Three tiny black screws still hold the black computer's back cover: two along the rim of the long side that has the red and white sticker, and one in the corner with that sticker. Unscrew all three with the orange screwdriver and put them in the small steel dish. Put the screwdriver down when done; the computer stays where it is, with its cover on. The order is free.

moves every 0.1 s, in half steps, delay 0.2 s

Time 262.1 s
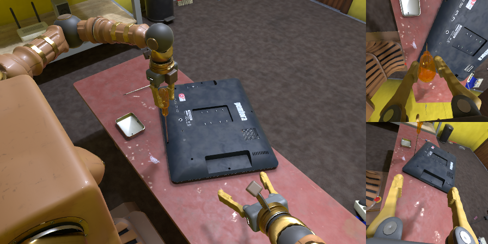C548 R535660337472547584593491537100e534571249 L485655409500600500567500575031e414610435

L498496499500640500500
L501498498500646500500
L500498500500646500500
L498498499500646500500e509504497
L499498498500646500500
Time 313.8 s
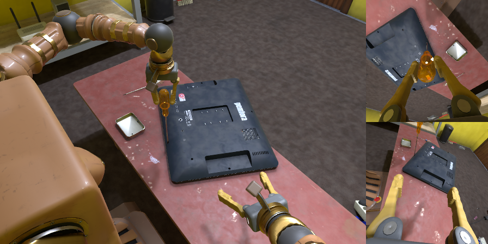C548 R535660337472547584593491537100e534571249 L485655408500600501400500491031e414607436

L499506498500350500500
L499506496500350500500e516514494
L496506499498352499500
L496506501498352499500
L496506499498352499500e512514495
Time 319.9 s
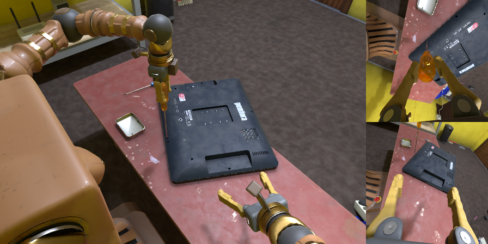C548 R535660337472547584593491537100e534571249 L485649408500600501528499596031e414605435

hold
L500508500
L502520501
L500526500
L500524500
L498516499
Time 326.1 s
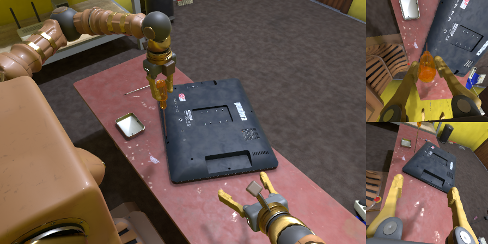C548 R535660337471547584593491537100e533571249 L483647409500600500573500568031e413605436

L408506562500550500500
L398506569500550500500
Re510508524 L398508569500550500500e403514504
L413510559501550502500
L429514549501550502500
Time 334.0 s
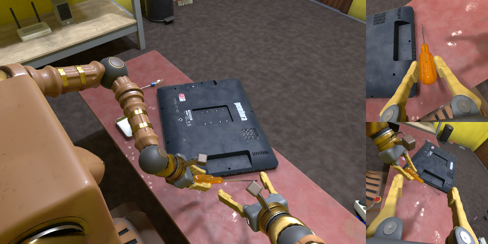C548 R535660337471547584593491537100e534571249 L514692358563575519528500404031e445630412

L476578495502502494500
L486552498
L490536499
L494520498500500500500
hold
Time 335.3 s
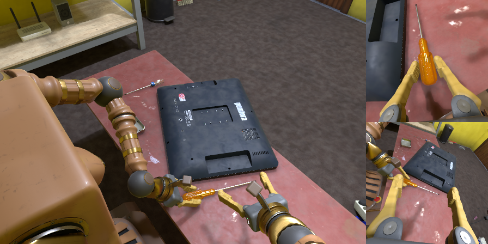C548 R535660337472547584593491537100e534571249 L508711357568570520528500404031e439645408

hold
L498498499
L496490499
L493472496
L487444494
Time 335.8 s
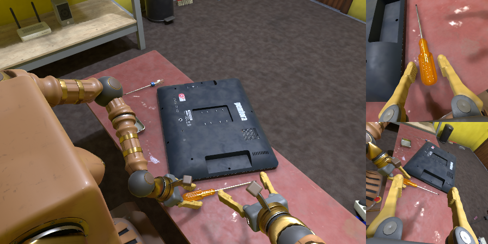C548 R535660337472547584593491537100e534571249 L508711357568570519528500404049e439645408

L476408491
L467390490
L466390488
L468410488
L476432491
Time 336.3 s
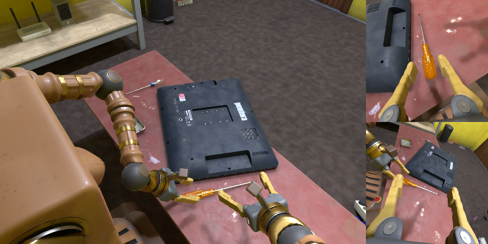C548 R535660337471547584593491537100e534571249 L505698356569570519528499404049e440639411

L483454495
hold
hold
hold
hold
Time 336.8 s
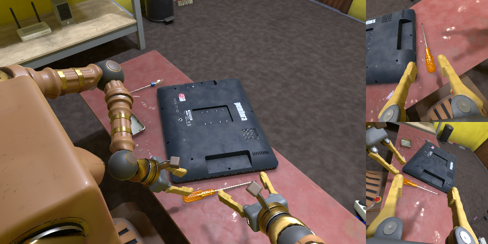C548 R535660337471547584593491537100e534571249 L501685354568570519528499404049e441634413

hold
hold
hold
hold
hold
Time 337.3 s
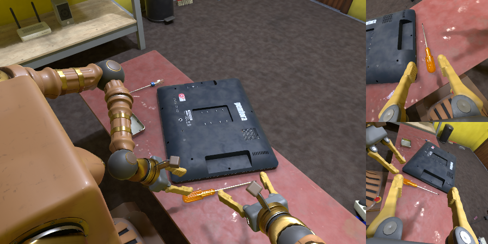C548 R535660337472547584593491537100e534571249 L501684354568570519528500404049e442634413

hold
hold
hold
hold
hold
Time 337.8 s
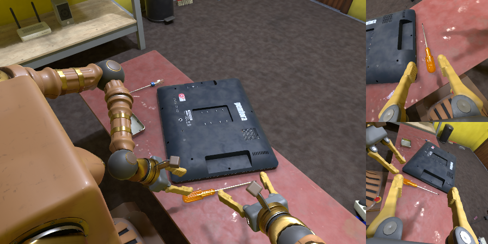C548 R535660337472547584593491537100e534571249 L501684354568570519528500404049e442634413

done
